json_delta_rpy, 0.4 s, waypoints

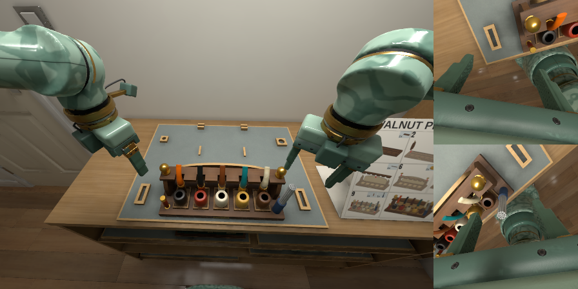R 369 -189 214, 0 1 -100, -50 -87 -1, 74. L 389 216 212, 0 0 -100, -51 -86 0, 90. Base. Camera 173 3 506, 68 2 -73, 3 -100 0

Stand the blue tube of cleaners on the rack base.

{"right": {"position": {"x": 28.6, "y": -54.6, "z": 10.6}, "rotation": {"roll": -0.6, "pitch": 0.0, "yaw": 0.0}}, "left": {"position": {"x": 10.5, "y": 18.3, "z": 11.6}, "rotation": {"roll": 0.4, "pitch": 0.2, "yaw": 0.1}}, "base": {"forward": 0.0, "left": -0.1, "turn_left": 0.0}}
